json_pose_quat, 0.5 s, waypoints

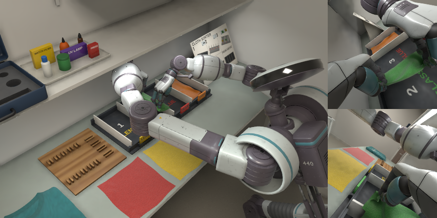R 764 18 98, -1 29 -96, -3 96 29, 0, tips 14 51 152, 26 60 154, 5 64 156. L 936 18 100, 4 13 -99, -4 99 13, 0, tips 22 -51 153, 31 -66 155, 6 -62 154. Base. Camera -143 965 1131, 53 -57 -63, -72 -69 2
{"right": {"position": [0.764, 0.018, 0.098], "rotation": [0.003, 0.017, -0.989, -0.149], "gripper": 0.000, "thumb": [0.014, 0.051, 0.152], "index": [0.026, 0.060, 0.154], "middle": [0.005, 0.064, 0.156]}, "left": {"position": [0.936, 0.018, 0.100], "rotation": [0.021, -0.016, 0.997, 0.067], "gripper": 0.000, "thumb": [0.022, -0.051, 0.153], "index": [0.031, -0.066, 0.155], "middle": [0.006, -0.062, 0.154]}, "base": [0.000, 0.000, 0.000]}

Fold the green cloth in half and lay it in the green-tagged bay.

{"right": {"position": [0.763, 0.046, 0.079], "rotation": [0.002, 0.018, -0.988, -0.155], "thumb": [0.024, 0.075, 0.142], "index": [0.028, 0.043, 0.147], "middle": [0.006, 0.054, 0.149]}, "left": {"position": [0.935, 0.045, 0.081], "rotation": [0.022, -0.016, 0.994, 0.108], "thumb": [0.024, -0.075, 0.143], "index": [0.029, -0.049, 0.148], "middle": [0.006, -0.055, 0.150]}}
